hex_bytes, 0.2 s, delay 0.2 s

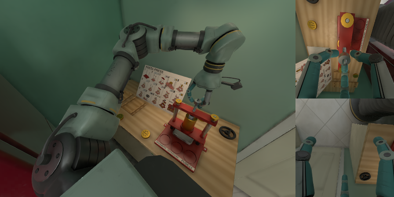R 466 404 -14, 0 100 0, -42 0 91, 142, tips 0 -82 147, 71 41 147, -71 41 147. L 227 295 334, 0 100 0, -8 0 -100, 33, tips 0 24 146, 21 -12 146, -21 -13 146. Base. Head 44 39. Camera 595, 0 64 77, 100 0 0

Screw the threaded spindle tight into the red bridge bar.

8008008008008008000008008008008008008008008008007FB8077FE7FF8052D8C0F80080E8008107F3802800800800800800800800800
